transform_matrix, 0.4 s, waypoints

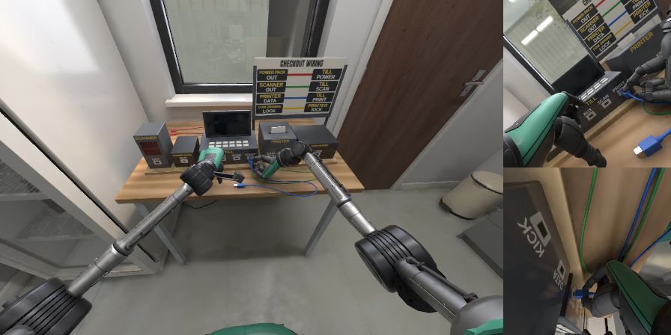R 670 -72 849, 63 77 -10, -25 8 -97, 0, tips 10 36 123, 16 58 126, 7 45 63, -10 43 56, -22 41 51. L 627 51 875, 50 -8 -87, -86 13 -50, 72, tips 15 12 123, 15 -106 124, 6 -44 75, -10 -40 67, -22 -39 60. Base. Head -6 34. Camera 145 -9 1294, 74 -8 -67, -10 -99 1
right matrix: 0.736 -0.249 0.629 0.670 -0.632 0.078 0.771 -0.072 -0.241 -0.965 -0.100 0.849; gripper: 0.000; thumb: 0.010 0.036 0.123; index: 0.016 0.058 0.126; middle: 0.007 0.045 0.063; ring: -0.010 0.043 0.056; little: -0.022 0.041 0.051
left matrix: -0.147 -0.856 0.495 0.627 -0.989 0.126 -0.075 0.051 0.002 -0.501 -0.865 0.875; gripper: 0.072; thumb: 0.015 0.012 0.123; index: 0.015 -0.106 0.124; middle: 0.006 -0.044 0.075; ring: -0.010 -0.040 0.067; little: -0.022 -0.039 0.060
base: 0.000 0.000 0.000
head: -0.101 0.601

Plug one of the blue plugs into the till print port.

right matrix: 0.736 -0.249 0.629 0.677 -0.632 0.078 0.771 -0.071 -0.241 -0.965 -0.100 0.850; thumb: 0.017 0.059 0.115; index: 0.022 0.030 0.113; middle: 0.007 0.045 0.062; ring: -0.011 0.042 0.056; little: -0.021 0.041 0.051
left matrix: -0.147 -0.857 0.494 0.628 -0.989 0.126 -0.076 0.051 0.002 -0.500 -0.866 0.874; index: 0.016 -0.106 0.124; middle: 0.006 -0.043 0.075; ring: -0.010 -0.041 0.066; little: -0.021 -0.039 0.060
